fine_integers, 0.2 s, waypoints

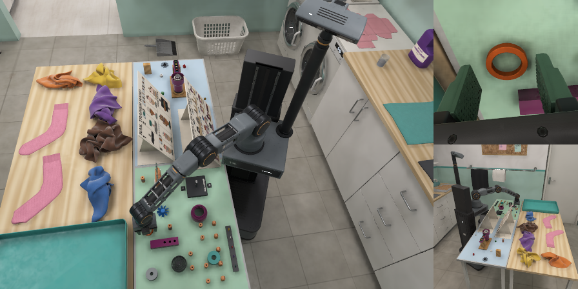R 573 -345 35, 1 0 -100, -46 89 -1, 60. Base. Camera 930 -28 1347, -56 -8 -83, -25 97 7
57283,-34461,3474,-7403,30479,-67,5985,0,0,0

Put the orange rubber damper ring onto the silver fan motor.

57290,-34353,2203,-7402,30478,-61,5985,7,0,-2
